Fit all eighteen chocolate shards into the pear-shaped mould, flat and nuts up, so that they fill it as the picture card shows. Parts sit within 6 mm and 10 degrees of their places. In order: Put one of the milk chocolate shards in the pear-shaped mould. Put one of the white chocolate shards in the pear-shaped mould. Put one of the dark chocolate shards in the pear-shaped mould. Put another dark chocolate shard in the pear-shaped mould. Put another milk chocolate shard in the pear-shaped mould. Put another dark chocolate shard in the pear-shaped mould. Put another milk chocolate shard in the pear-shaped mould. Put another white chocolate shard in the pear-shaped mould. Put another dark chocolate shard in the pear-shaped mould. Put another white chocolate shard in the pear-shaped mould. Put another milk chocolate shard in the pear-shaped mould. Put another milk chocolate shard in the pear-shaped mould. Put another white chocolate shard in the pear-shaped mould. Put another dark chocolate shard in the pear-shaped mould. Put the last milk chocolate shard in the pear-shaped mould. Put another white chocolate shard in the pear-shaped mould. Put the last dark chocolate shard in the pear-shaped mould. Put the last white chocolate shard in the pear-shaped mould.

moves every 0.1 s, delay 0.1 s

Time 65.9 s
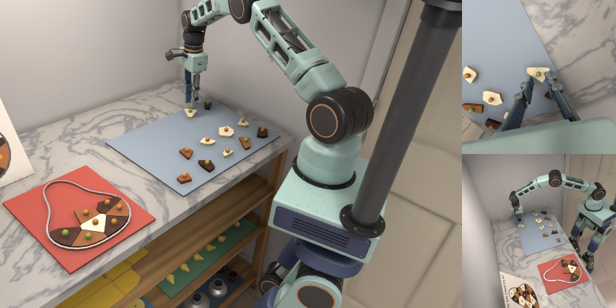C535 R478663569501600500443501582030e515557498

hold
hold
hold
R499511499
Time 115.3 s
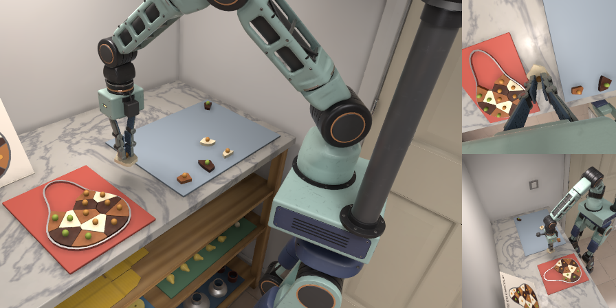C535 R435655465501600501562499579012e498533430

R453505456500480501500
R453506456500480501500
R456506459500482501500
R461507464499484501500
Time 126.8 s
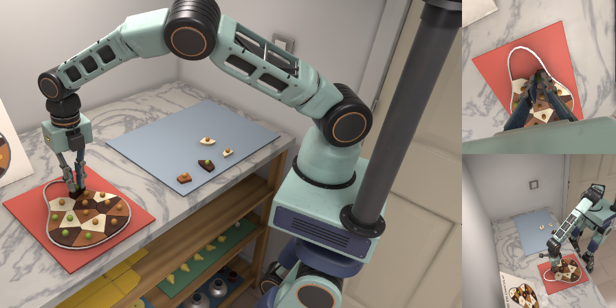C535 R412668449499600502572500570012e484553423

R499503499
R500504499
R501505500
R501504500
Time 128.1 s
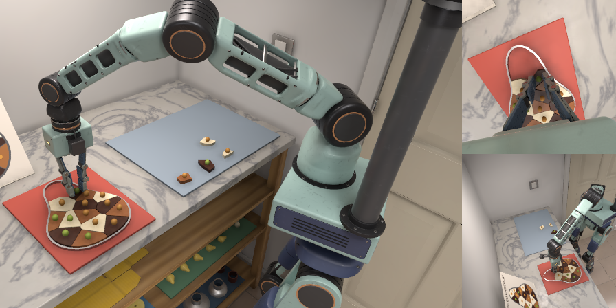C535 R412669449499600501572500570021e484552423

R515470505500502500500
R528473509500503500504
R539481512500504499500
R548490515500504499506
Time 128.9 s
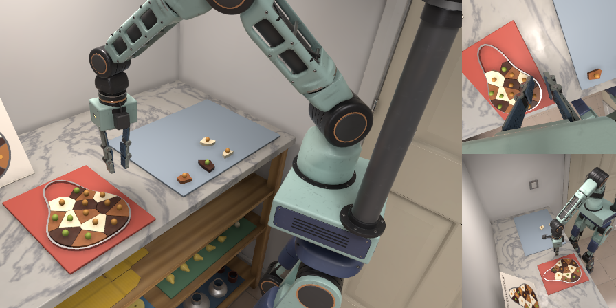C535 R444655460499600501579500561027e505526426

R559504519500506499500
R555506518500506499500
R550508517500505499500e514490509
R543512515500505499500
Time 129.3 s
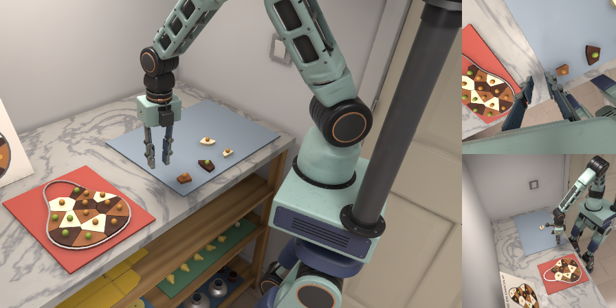C535 R468657468499600501584501554030e514519431

R531516510500504499500
R519515506
R508510503
R502505501
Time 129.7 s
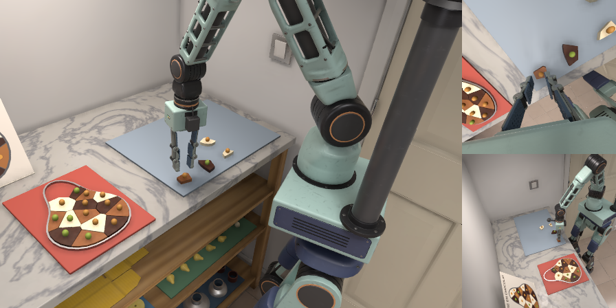C535 R480662472499600501587500550030e514519435

hold
hold
hold
R500509500
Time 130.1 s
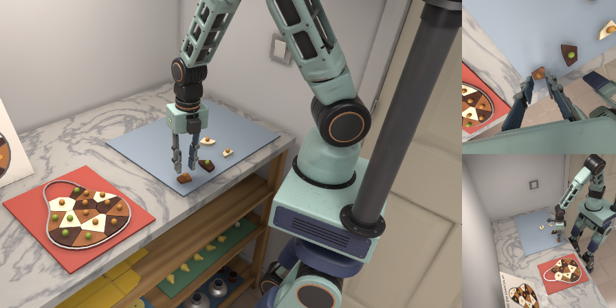C535 R481663473500600501587500550030e513520435

R500518500
R500517500
R500510500500500500470
hold
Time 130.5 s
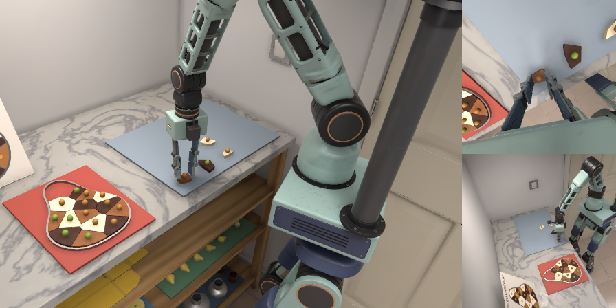C535 R481669473500600501587499550030e509523437

R500501500
hold
hold
hold
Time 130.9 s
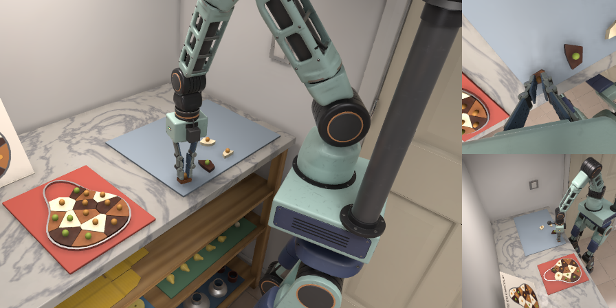C535 R481670473500600501587499550013e509523438

R500499500
R500490500
R499480500
R490472497500496500500
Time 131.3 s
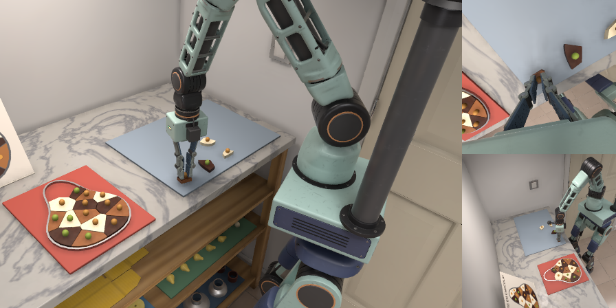C535 R480667473500600501587500550012e512521436

R477469493500491500500
R463476489500486499500
R451486486500483499500
R442493483500479500500
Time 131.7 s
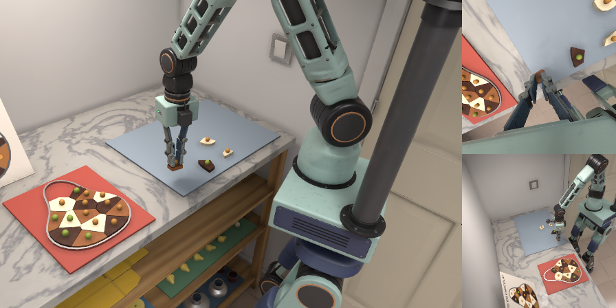C535 R469656469500600501578499563012e513520431

R436495482500477501500
R435497481500476501500
R433499481500476501500
R433502481500476501500e469531497
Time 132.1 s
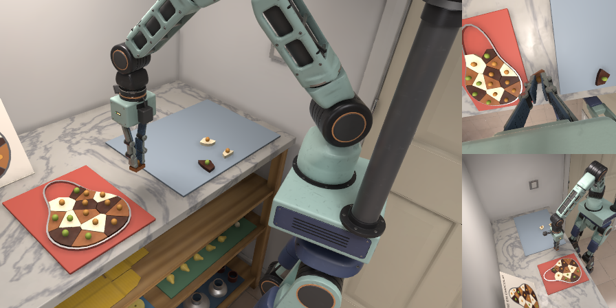C535 R438654459501600501548498588012e501530429

R436504482500477501500e469535499
R439507482499478502500e470537502
R447510486500481502500
R458513489500485502500
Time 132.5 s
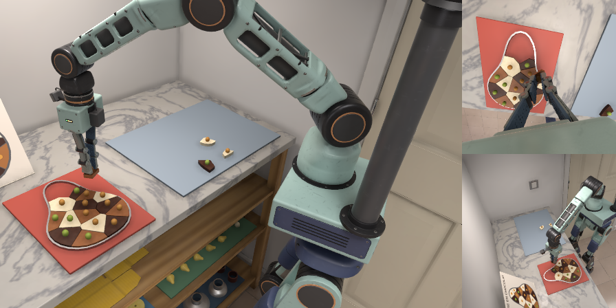C535 R415656452501600501520499598012e487547428

R471517492500489502500
R485520496
R495519500
R499513501
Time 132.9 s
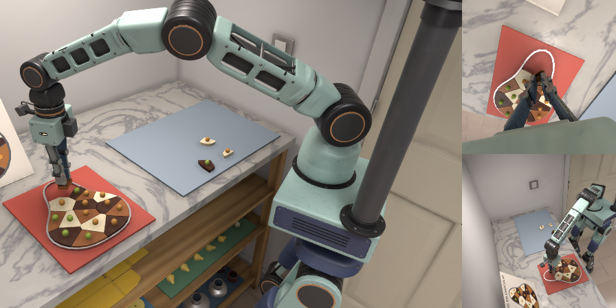C535 R404664448500600502507498600012e482556429

R500505501500500500500
R501502500
hold
R500500500
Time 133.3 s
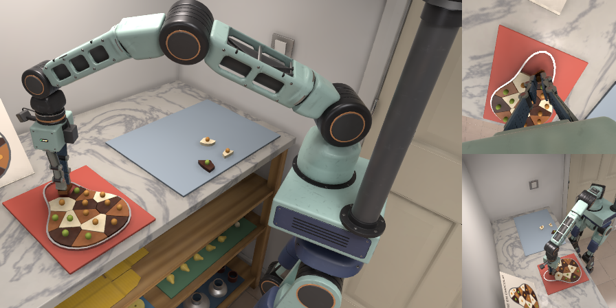C535 R404666448500600502507499600012e482557429

hold
R500500500
R500501500500499500500
R501502499
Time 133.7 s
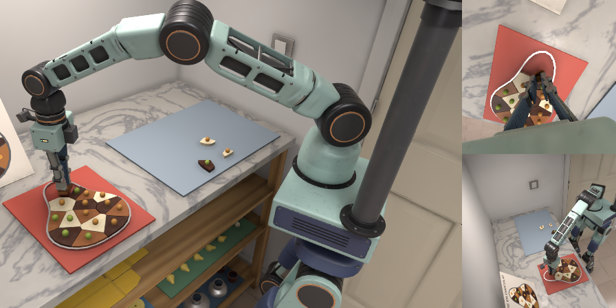C535 R404666448500600502506499600012e481557429

R501503499500499500500
R500503499
R500503500
R500503500
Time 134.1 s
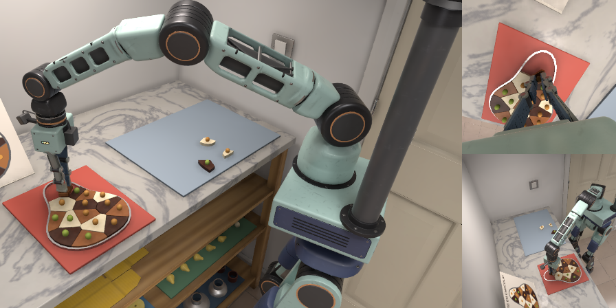C535 R404668448500600502505498600012e481558429

R500503500
R500504500
R500505499
R501504499
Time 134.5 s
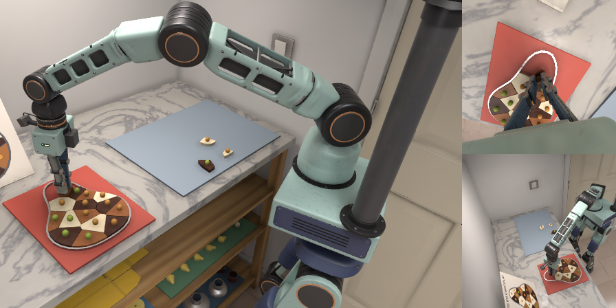C535 R404670448500600502505499600012e481559429

R501502499
hold
hold
R500500500500500500510
R500500501500500500509
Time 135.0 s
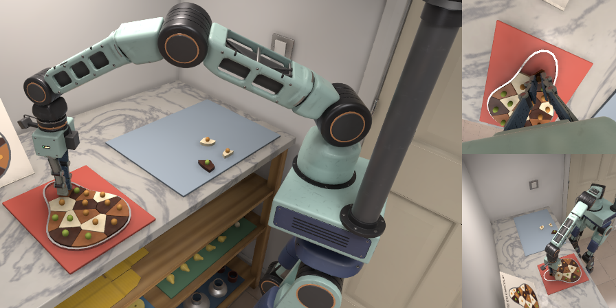C535 R404670448500600502505499600012e481559429

hold
R500500500
R500495500
R500486500
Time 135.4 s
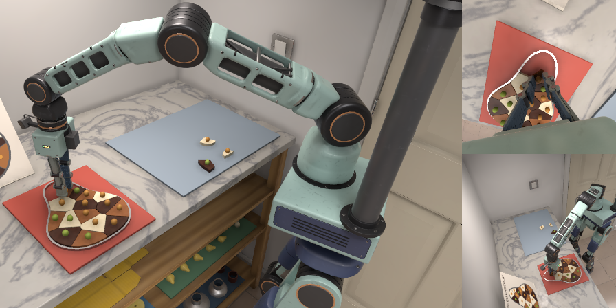C535 R404670448500600501505499600021e481558429

R506478503500501500500
R515473507500504500500
R527475514500507500503
R539483520500510500500
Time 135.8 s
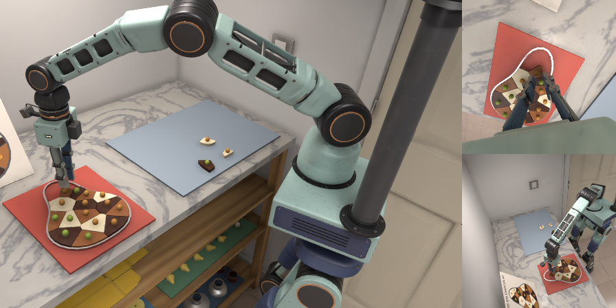C535 R409660450499600502509499600021e487547430

R549491526500513499500
R556494530499515499500
R558495531499515499500
R560496531500515499500e526474506
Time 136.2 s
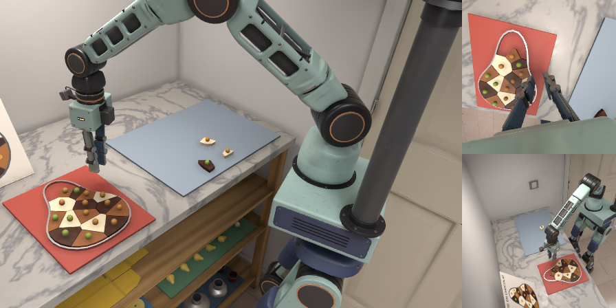C535 R430656462499600501529500596024e498532434

R560497531500515499503
R560498531500516499500
R559499533500516499505
R558501532500515499500
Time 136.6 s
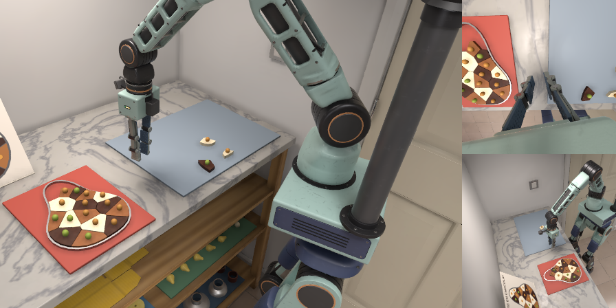C535 R456655477499600501551500586029e510523438

R558502532500515498500
R558503531500515498500
R559504532500516499500
R558505532500516500500
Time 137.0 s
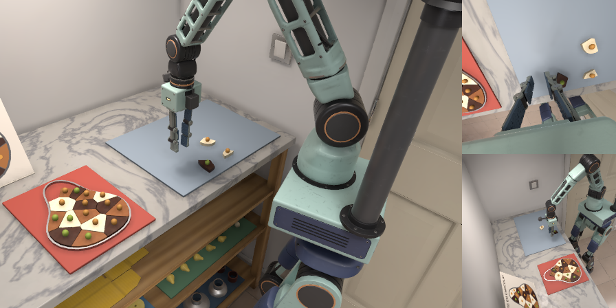C535 R482656491500600501569500572029e518518446

R557506531500515499500
R553508528500514499500e507500518
R543511523501511499500
R532513517501508499500
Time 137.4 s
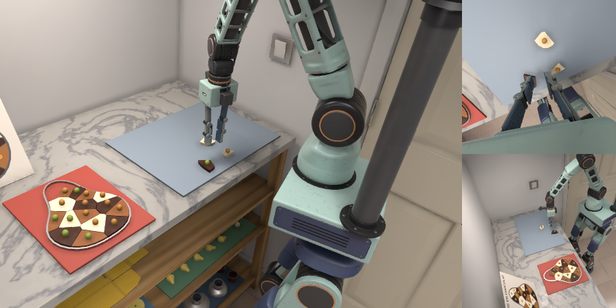C535 R505658504500600500583500555029e522518455

R519512511500505499500
R508508505
R501505501
R499501500501500500500
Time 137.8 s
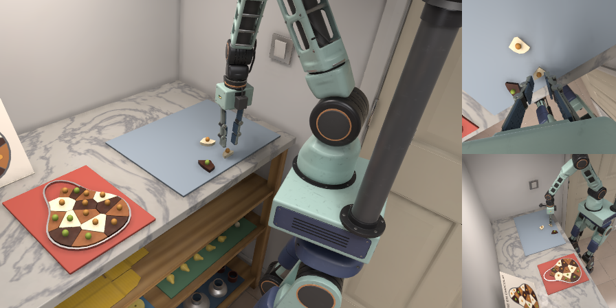C535 R512663508500600500587500550029e521520459

R500500500
hold
hold
R500509499
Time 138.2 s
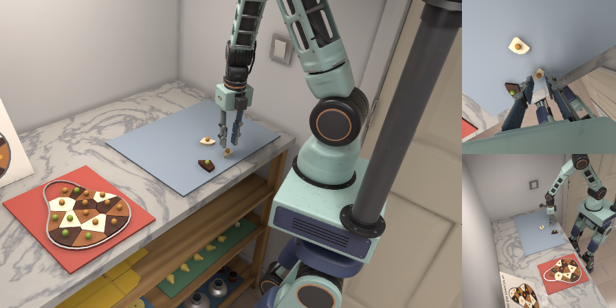C535 R512663508500600501587499550029e521520459

R500517499
R500516500
R500510500500500500471
hold
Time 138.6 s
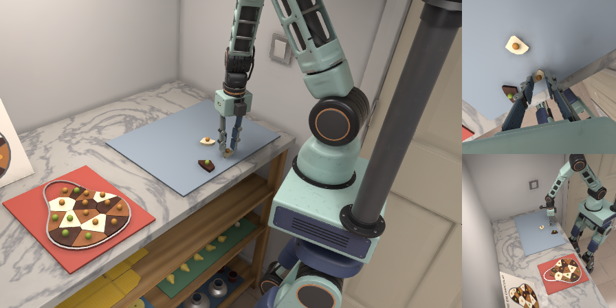C535 R512669508501600501587499550029e519523463

R500501500
hold
hold
hold
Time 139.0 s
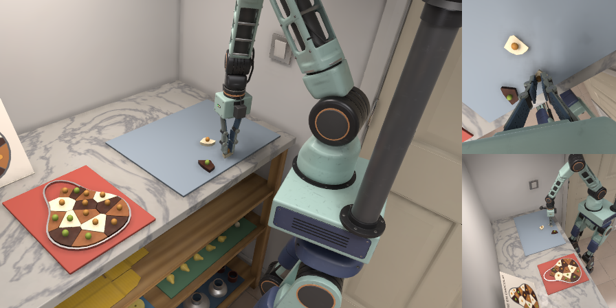C535 R512669508501600501587499550012e519523464

R500498500
R500490500
R499481499
R491474495500496500500
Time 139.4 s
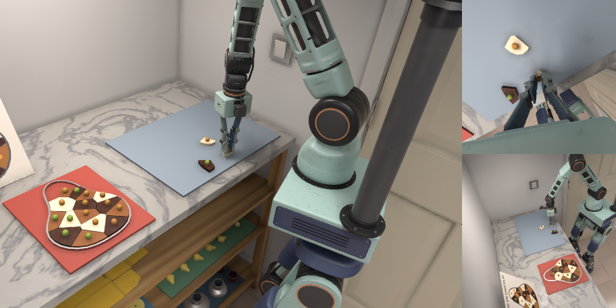C535 R512666508500600501587499550012e521520461

R480473490500490500500
R467479485500483499500
R456488480500478499500
R447493476500474500500
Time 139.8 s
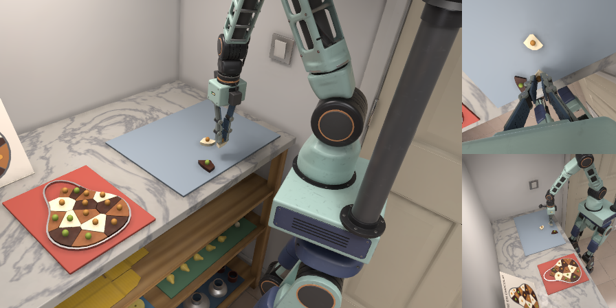C535 R502656503500600501576499565012e522517451

R443494474500472500500
R442495473499471500500
R441496473499471501500
R441497473500471501500
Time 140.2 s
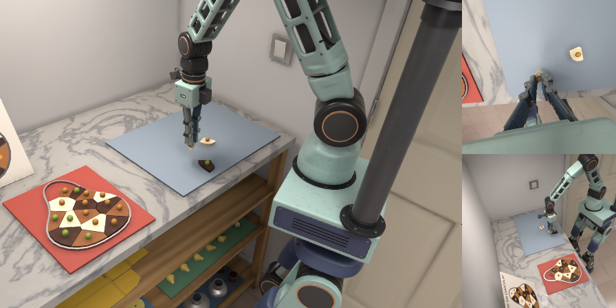C535 R477654491501600501542499591012e516519446

R442498472500471501500e479513490
R441500472500471501500
R441502473500471501500
R441502474500471501500
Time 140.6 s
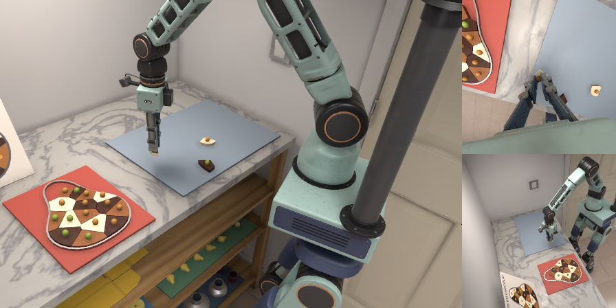C535 R452654478501600501499499600012e506526442

R440503473499471501500
R441504473499471501500
R442506474500471501500
R447507476500474502500
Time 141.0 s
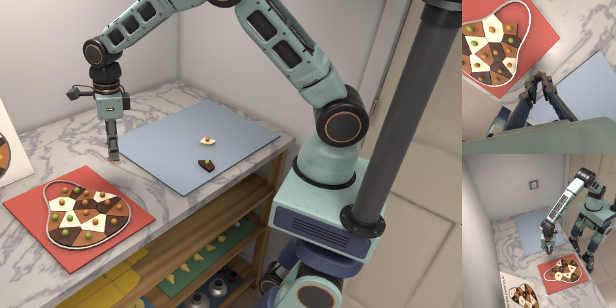C535 R426655466501600501456500590012e493539441

R452508478500477502500
R462511483500481502500
R474515489500487501500
R486518495
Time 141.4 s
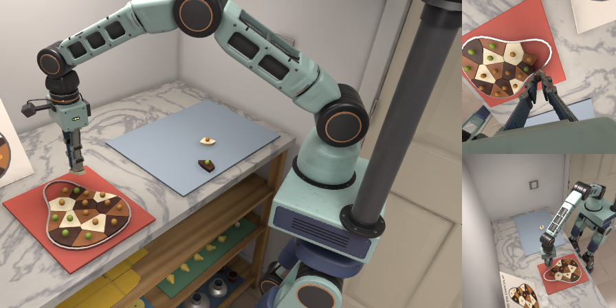C535 R407660457500600501430500571012e484553440

R496518499500498501500
R500512500
R500505500
R500502500
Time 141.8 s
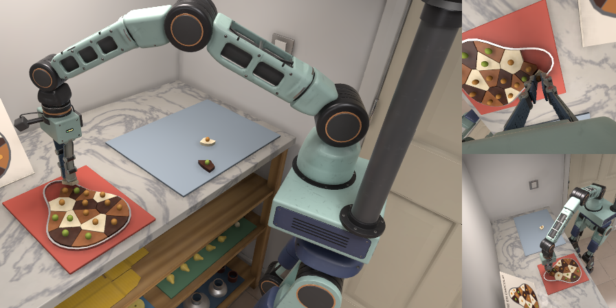C535 R405666456500600501427499568012e483556441

hold
hold
hold
R501501500500501500500
R501503499
